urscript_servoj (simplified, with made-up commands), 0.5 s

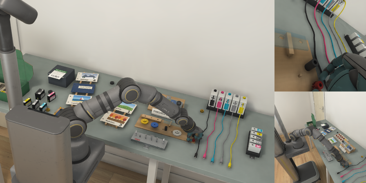R joints 48 57 -7 73 22 13 -19, 443 -464 6, 0 0 -100, 64 -77 0, 11, tips 14 23 91, 14 56 92, 5 37 62. Torso joints 534. Base. Camera -894 -551 1166, 79 24 -56, 33 -94 7
servoj([0.8301, 1.0007, -0.1166, 1.2780, 0.3882, 0.2355, -0.3345])
rq_move(219)
set_thumb([0.014, 0.023, 0.091])
set_index([0.014, 0.056, 0.092])
set_middle([0.005, 0.037, 0.062])
set_torso([0.534])
set_base([0.000, 0.000, 0.0000])

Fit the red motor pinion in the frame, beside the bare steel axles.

rq_move(250)
set_thumb([0.015, 0.028, 0.090])
set_index([0.016, 0.047, 0.091])
set_middle([0.005, 0.036, 0.062])
